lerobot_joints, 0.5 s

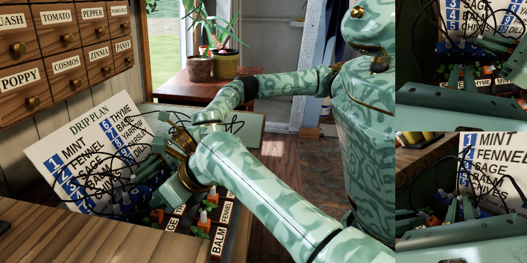R joints 109 2 -91 75 -162 55 51, 749 135 77, 76 45 -46, 51 -86 -1, 12. L joints 103 56 -73 109 -132 71 9, 687 213 77, 61 -31 -73, -44 -90 1, 11. Torso joints 87. Base. Camera 573 669 463, 6 -90 -44, -100 -6 -1
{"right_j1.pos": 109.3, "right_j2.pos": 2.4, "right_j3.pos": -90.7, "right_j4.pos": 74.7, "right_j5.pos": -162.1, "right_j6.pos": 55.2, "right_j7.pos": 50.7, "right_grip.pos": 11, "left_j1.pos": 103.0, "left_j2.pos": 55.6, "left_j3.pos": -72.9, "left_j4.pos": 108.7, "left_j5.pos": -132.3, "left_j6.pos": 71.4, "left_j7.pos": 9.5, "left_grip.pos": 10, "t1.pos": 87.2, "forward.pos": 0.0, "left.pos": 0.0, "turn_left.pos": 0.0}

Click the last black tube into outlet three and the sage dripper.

{"right_j1.pos": 108.5, "right_j2.pos": 2.1, "right_j3.pos": -90.8, "right_j4.pos": 74.3, "right_j5.pos": -162.8, "right_j6.pos": 54.8, "right_j7.pos": 51.0, "right_grip.pos": 0, "left_j1.pos": 102.4, "left_j2.pos": 55.5, "left_j3.pos": -73.0, "left_j4.pos": 108.8, "left_j5.pos": -132.9, "left_j6.pos": 70.9, "left_j7.pos": 9.9, "left_grip.pos": 0, "t1.pos": 87.2, "forward.pos": -0.1, "left.pos": 0.3, "turn_left.pos": 0.0}
